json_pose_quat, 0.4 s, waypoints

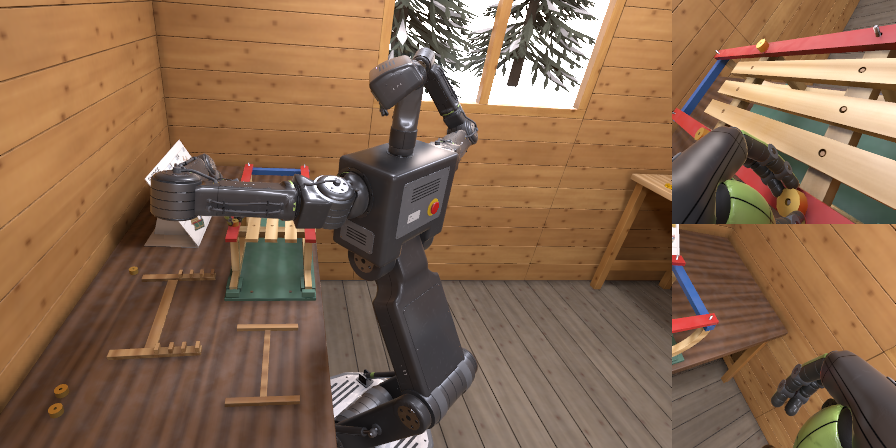R 360 -403 479, 0 0 -100, 98 -18 0, 34, tips 15 22 125, 24 71 126, 6 72 126, -10 40 66, -22 39 60. L 433 219 220, 1 0 -100, -29 96 0, 19, tips 16 -30 124, 23 -63 125, 7 -65 125, -10 -43 55, -22 -42 51. Base. Camera -521 816 831, 59 -65 -48, -71 -70 7
{"right": {"position": [0.360, -0.403, 0.479], "rotation": [0.000, -0.767, -0.642, 0.000], "gripper": 0.034, "thumb": [0.015, 0.022, 0.125], "index": [0.024, 0.071, 0.126], "middle": [0.006, 0.072, 0.126], "ring": [-0.010, 0.040, 0.066], "little": [-0.022, 0.039, 0.060]}, "left": {"position": [0.433, 0.219, 0.220], "rotation": [0.006, -0.148, 0.989, 0.001], "gripper": 0.019, "thumb": [0.016, -0.030, 0.124], "index": [0.023, -0.063, 0.125], "middle": [0.007, -0.065, 0.125], "ring": [-0.010, -0.043, 0.055], "little": [-0.022, -0.042, 0.051]}, "base": [0.000, 0.000, 0.000]}

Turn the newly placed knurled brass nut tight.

{"right": {"position": [0.360, -0.402, 0.479], "gripper": 0.035, "index": [0.024, 0.072, 0.126], "middle": [0.006, 0.071, 0.126], "little": [-0.021, 0.039, 0.059]}, "left": {"position": [0.433, 0.219, 0.219], "rotation": [0.004, 0.262, 0.965, 0.001], "gripper": 0.004, "thumb": [0.016, -0.041, 0.121], "index": [0.023, -0.059, 0.124], "middle": [0.006, -0.060, 0.123], "ring": [-0.010, -0.043, 0.056], "little": [-0.021, -0.041, 0.052]}}
